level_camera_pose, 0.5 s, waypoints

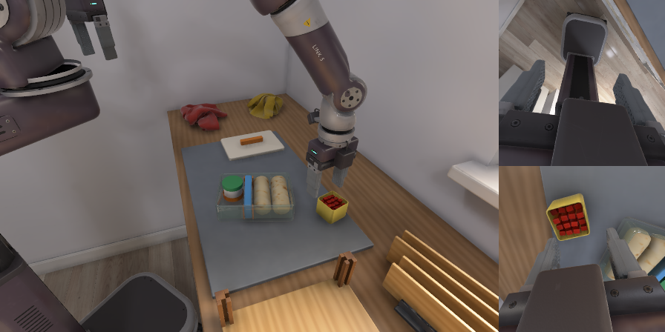R 163 396 468, 0 100 1, -89 0 -46, 64. L -394 147 726, 0 100 0, 82 0 -57, 94. Base. Camera 494, -2 58 81, 100 3 0
R541599367500600501411500454064 L402537432500600500582500443094 B500500500

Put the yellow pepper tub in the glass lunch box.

R547600366501600500414501448064 L402537432500600500583500443094
